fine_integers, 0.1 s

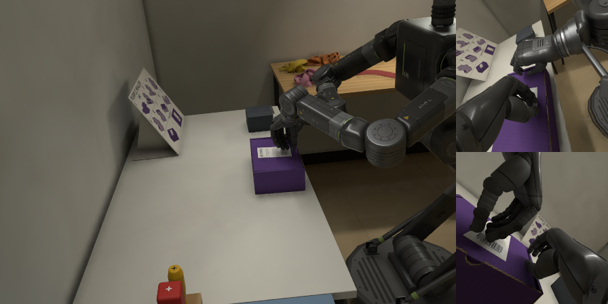R 501 -99 901, 64 -18 -75, 75 -6 66, 14, tips 15 33 122, 21 62 125, 4 62 125, -13 63 121, -28 65 110. L 474 12 911, -12 3 -99, -32 94 7, 6, tips 15 -36 125, 21 -57 126, 4 -58 125, -13 -58 121, -27 -60 109. Base. Camera 694 1261 1546, 0 -89 -45, -99 5 -10
50131,-9877,90119,18607,16453,5115,1381,1514,3325,12227,2056,6188,12514,369,6226,12530,-1286,6254,12113,-2762,6471,10952,47385,1248,91078,5027,-29838,-812,598,1463,-3647,12456,2129,-5702,12573,373,-5788,12548,-1291,-5750,12120,-2718,-5952,10901,0,0,0

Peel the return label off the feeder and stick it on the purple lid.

49931,-9789,88940,18637,16583,4947,5460,2216,-680,12319,2056,6788,12514,369,6726,12530,-1286,6854,12113,-2762,6971,10952,47420,1356,91225,5022,-29836,-807,786,1463,-3447,12456,2129,-5902,12573,377,-5810,12558,-1291,-5950,12120,-2719,-6152,10901,14,-3,-1
